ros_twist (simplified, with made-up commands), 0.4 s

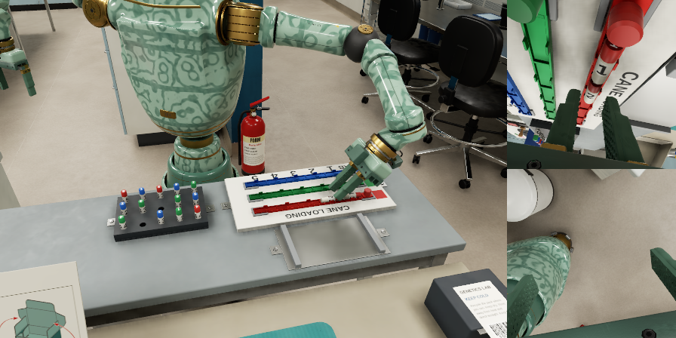R 319 -431 966, 0 0 -100, 0 -100 0, 110. L 343 590 894, 38 -53 -76, 82 58 0, 23. Base. Camera 1077 692 1457, -75 -32 -57, -39 92 0

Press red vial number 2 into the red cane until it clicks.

right_twist: {linear: {x: 0.000, y: 0.000, z: 0.000}, angular: {x: 0.00, y: 0.00, z: 0.00}}
right_gripper: {position: 0.110}
left_twist: {linear: {x: 0.000, y: 0.000, z: 0.004}, angular: {x: 0.00, y: 0.00, z: 0.00}}
left_gripper: {position: 0.023}
cmd_vel: {linear: {x: 0.000, y: 0.000}, angular: {z: 0.000}}
